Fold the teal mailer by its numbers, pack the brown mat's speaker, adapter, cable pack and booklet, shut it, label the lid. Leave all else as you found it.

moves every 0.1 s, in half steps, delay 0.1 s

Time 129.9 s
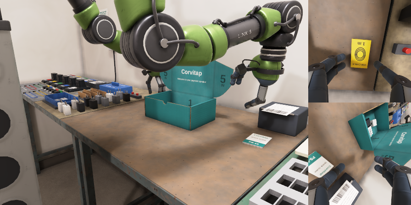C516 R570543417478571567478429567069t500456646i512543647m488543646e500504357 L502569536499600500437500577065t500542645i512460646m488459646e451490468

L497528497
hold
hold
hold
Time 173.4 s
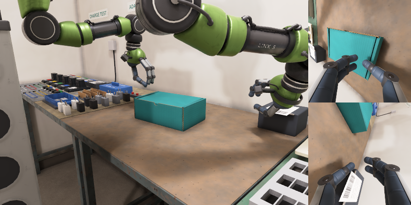C516 R584550410487540591496408539022t500480646i512519647m488519646e509487354 L494542474540587470430550551008t500514645i512489646m488489646e412490434

R522510468 Lt500486494i500511496m500510496
L497500500t500499500i500501500m500501500
Lt500504503i500496502m500496502
hold
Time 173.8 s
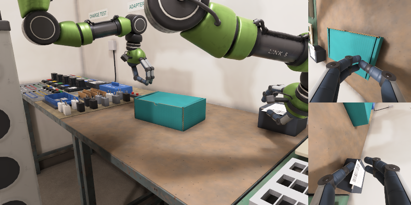C516 R587552406490537592496407537022t500480646i512519647m488519646e510487353 L494542474540587470430550552000t500509644i512492645m488492645e412490434

Lt500504502
Li500498500
hold
R497498500
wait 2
R513526515
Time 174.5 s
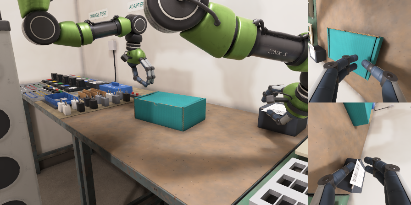C516 R587552406491538592496407537022t500480646i512519647m488519646e510487353 L494542474540587470430550552008t500513646i512488646m488488647e412490434

R530550529
R545550540
R549532544
R543512539
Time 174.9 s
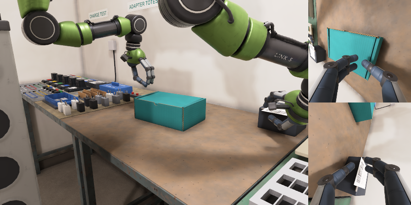C516 R593558412490537592496407537022t500480646i512519647m488519646e521483356 L494542474540587470430550552008t500513646i512488646m488488647e412490434

R533502532
R520498519
R510496510
hold
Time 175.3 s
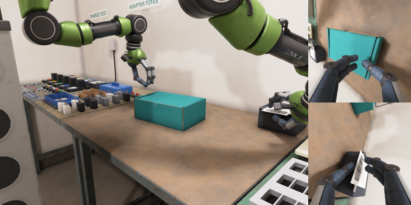C516 R597559415490537592496407537022t500480646i512519647m488519646e527479358 L494542474540587470430550552008t500513646i512488646m488488647e412490434

Rt500505500i500495500m500497500
Rm500496500
Rt500505500i500494500m500496500
R497498500t500505500i500494500m500496500
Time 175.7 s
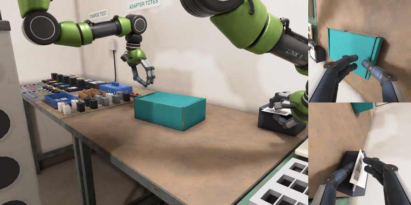C516 R598559416490538592496407537014t500485646i512515647m488516646e528479358 L494542474540587470430550552008t500513646i512488646m488488647e412490434

Rt500505500i500494500m500496500
Rt500505500i500494500m500496501
Rt500505500i500494500m500496501
Rt500505500i500494500m500495500
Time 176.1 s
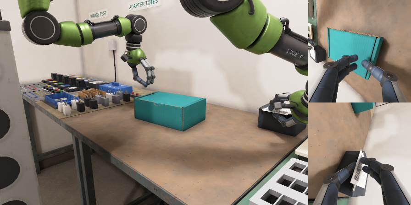C516 R598559416490538592496407537003t500490646i512508647m488512647e528479358 L494542474540587470430550552008t500513646i512488646m488488647e412490434

Rt500505500i500499500m500494500
Ri500499499m500494499
Rt500504498i500495498m500498499
R499492501t500508496i500489496m500495497
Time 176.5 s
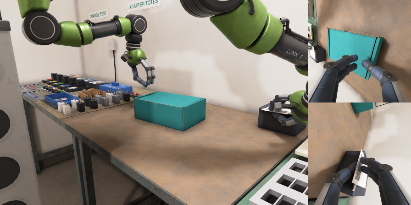C516 R598559416490538592496407537000t500492646i512508648m488508647e528479358 L494542474540587470430550552008t500513646i512488646m488488647e412490434

R499488501t500512493i500486494m500493496
R500480500503500503500t500514493i500486494m500491496
R500474500504502507500
R500466500509502514500
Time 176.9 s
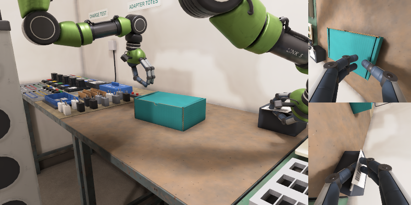C516 R598557416490537592498407537000t500492646i512506647m488506646e527480358 L494542474540587470430550552008t500513646i512488646m488488647e412490434

R503454503512504520500i500489495m500494497
R506438506515506525500i500492496m500497498
R506424506516506532500i500496498m500499499
R501408501518506534500i500492496m500494497
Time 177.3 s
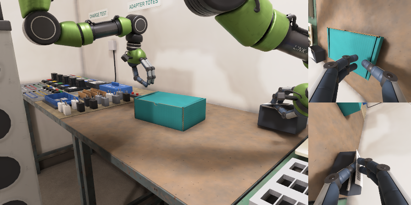C516 R599549416489529595510405530000t500492646i512503646m488506645e529478357 L494542474540587470430550552008t500513646i512488646m488488647e411490434

R496404499518504534500t500513494m500491497
R496426499513504524500i500490495m500491496
R497454497
R496480499504500507500
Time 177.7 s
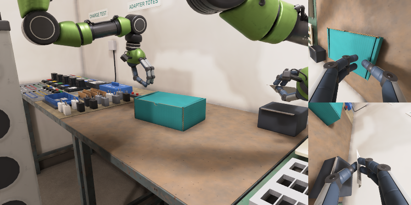C516 R599537416488520597525406523000t500492646i512503646m488505645e530478356 L494542474540587470430550552008t500513646i512488646m488488647e412490434

hold
hold
hold
R457496519500498500500
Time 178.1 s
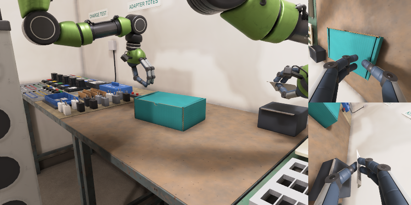C516 R599536416487519597526406522000t500492646i512503646m488505645e530478356 L494542474540587470430550552008t500513646i512488646m488488647e412490434

R414494540500496500500
R375494558500494500500
R360492565500494500500
R354490568501494499500
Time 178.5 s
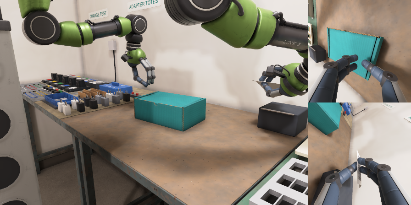C516 R584536424485520597526406523000t500492646i512503646m488505645e515485357 L494542474540587470430550552008t500513646i512488646m488488647e412490434

R354492568501494499500
R356492566501492499500
R357492565501492501500
R357492565501492501500
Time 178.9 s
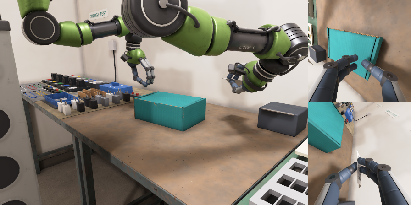C516 R559534436481520596524406524000t500492646i512503646m488505645e497489355 L494542474540587470430550552008t500513646i512488646m488488647e412490434

R357492565501494501500
R357492565500494500500
R357492565501492499500
R357492565
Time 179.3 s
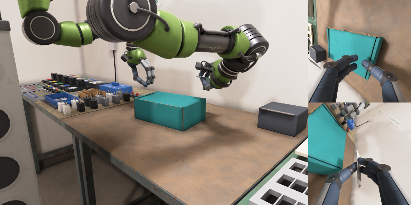C516 R537533446478520595523406525000t500492646i512503646m488505645e484490351 L494542474540587470430550552008t500513646i512488646m488488647e412490434

R358496563501492501500
R368512559501492501500
R385532550500492503500 L504500499
R417548531493494507500 L530504498500502500500
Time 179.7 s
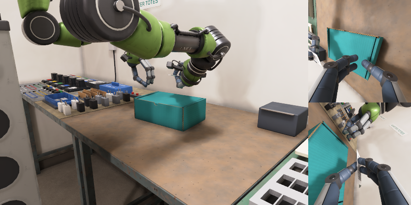C516 R519535455475520595523406526000t500492646i512503646m488505645e479490345 L494542474540587470430550552008t500513646i512488646m488488647e412490434

R449556512482498516500 L559510496500506500500
R473556496469498526500 L582512496500508500500
R483552486460500533500 L595514494500510500500
R486546483453500540500t500512495i500489495m500491496 L599514495500510500500
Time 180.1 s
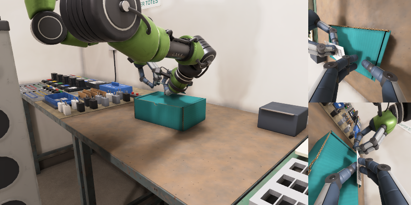C516 R513544456471528591533413537000t500492646i512503646m488505645e481490347 L504544473539587469432550554008t500513646i512488646m488488647e420490439

R484538482451500542500 L595514494501510499500
R487524485462500530500 L569508494
R491512489478498517500
R494504494 L514500497
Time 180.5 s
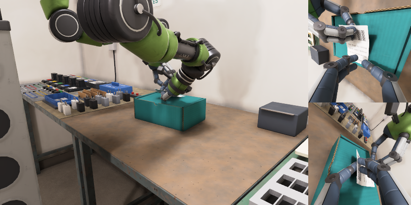C516 R511549453464542584548431555000t500491646i512503646m488505645e485490352 L517546473538587467435550557008t500513646i512488646m488488647e429488443

hold
hold
hold
L519502483
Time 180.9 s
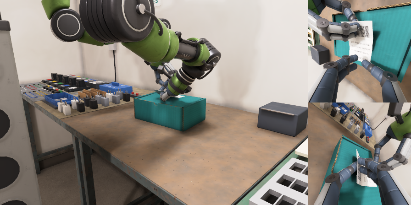C516 R510549453464542583548432555000t500491646i512503646m488505645e486490353 L517546473538587467435550557008t500513646i512488646m488488647e430488443

L540502467
L558504451
L560506447
L546512458
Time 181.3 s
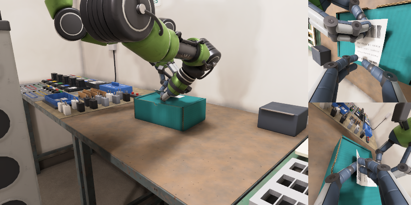C516 R511549454464542583548432555000t500491646i512503646m488505645e486490353 L524547467538587468435550557008t500513646i512488646m488488647e434487443

L525518474
L510524490
L501526496
L499520499
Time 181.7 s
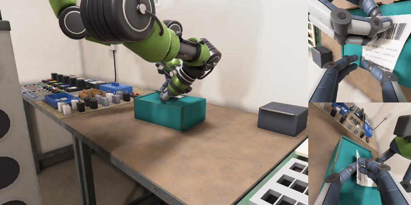C516 R511549453464542583548432555000t500491646i512503646m488505645e486490353 L528551464538587467435550557008t500513646i512488646m488488647e437486443

L497510500
L486506509
L473504519
L462504528
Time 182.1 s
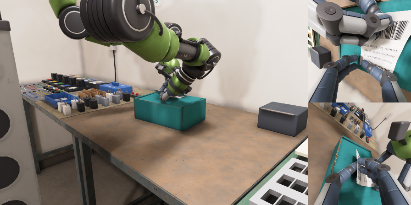C516 R511549453464542583548432555000t500491646i512503646m488505645e486490353 L527552465538587467435550557005t500511644i512488646m488488647e436487443

Rt500509496i500492496m500493497 L457502533t500504501
Rt500503499i500497499m500498499 L454502536t500505502
Rt500499500i500501500m500501500 L455502535
Rt500498500i500502500m500502500 L467502526t500506502
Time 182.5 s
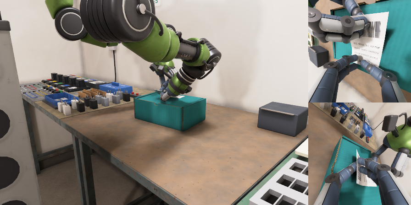C516 R511549453464542583548432555000t500491647i512503646m488506645e486490353 L521552470538586467435550557005t500510644i512488646m488488647e432488443

Rt500497500i500504500m500504500 Lt500507503
R497500497t500496500i500505500m500505500 L489502506t500507503
R494500494t500493499i500509501m500507501 Lt500508503
R493498493m500504501
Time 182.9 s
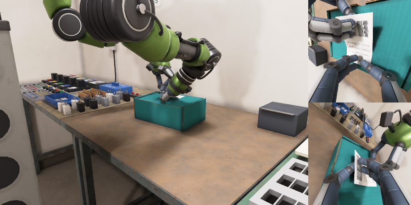C516 R511549453464542583548431555008t500486646i512509646m488512645e486490353 L519552472538586467435550557005t500510645i512488646m488488647e431488443

R491498492t500495499i500506501m500503502 Lt500509503
Rt500497499m500501501 Lt500510503
R491498489
R493498490 Lt500510503
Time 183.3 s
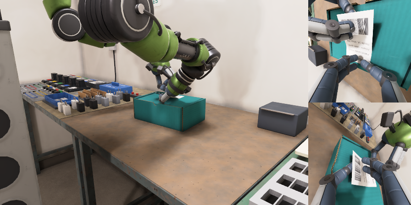C516 R510549453464542583548432555014t500483645i512514647m488513647e485490352 L518552472538587467435550557006t500511645i512488646m488488647e431488443

R494498492m500501500 Lt500510503
R496498493t500501500 Lt500510503
R494498494
R496498496t500502500 Lt500510503
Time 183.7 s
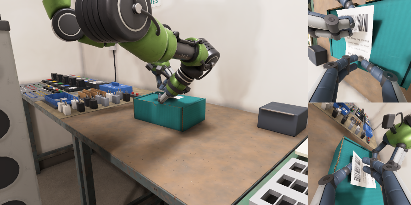C516 R509549452464542583548432555014t500483645i512514647m488514647e484490351 L518552472538587467435550557007t500512645i512488646m488488647e431488443

hold
hold
Rt500501501 Lt500511503
hold
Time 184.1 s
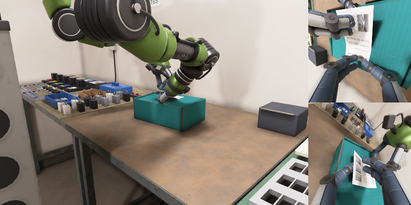C516 R509549451464542583548432555012t500485645i512514647m488514647e484490351 L518551472538587467435550557007t500512645i512488646m488488647e431488443

hold
R497498497 Lt500511504
hold
R496500496
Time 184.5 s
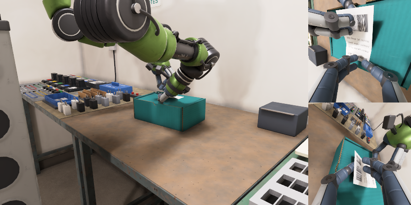C516 R509549451464542583548432555011t500486646i512514647m488514647e484490351 L518551472538587467435550557008t500513645i512488646m488488647e431488443

R496500496t500499500
R494498494
R494498494
hold
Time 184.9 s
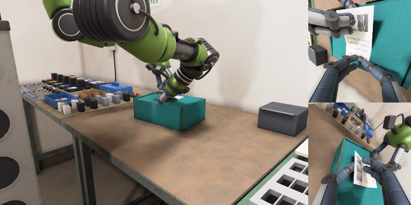C516 R508549451464542583548432555012t500485646i512514647m488514647e484490350 L518551472538587467435550557008t500513646i512488646m488488647e431488443

hold
hold
L497508500499500501500t500511503
hold
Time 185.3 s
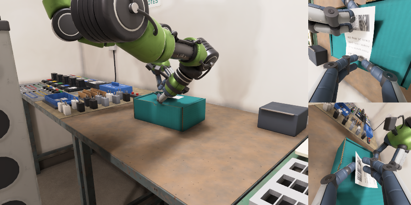C516 R508549450464542583548432555012t500485646i512514647m488514647e483490350 L518551472538587467435550557008t500513646i512488646m488488647e431488443

hold
R487498488
R481496471 L497504494
R496486446500488489500 L501492476
